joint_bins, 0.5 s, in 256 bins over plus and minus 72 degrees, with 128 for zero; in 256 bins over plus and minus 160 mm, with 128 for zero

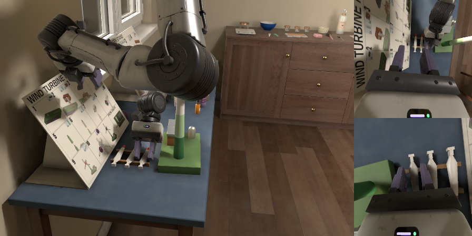R joints 0 7 -78 69 30 -20 144, 107 135 31, 0 71 -71, 100 0 0, 33. L joints -21 36 -11 129 65 -80 114, 239 192 294, -6 -64 -77, -100 9 0, 38. Torso joints 733. Base. Camera -99 995 581, 11 -90 -43, -99 -13 3

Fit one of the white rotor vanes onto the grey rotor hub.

130 127 125 125 132 131 127 26 128 128 128 128 128 128 128 103 128 128 128 128
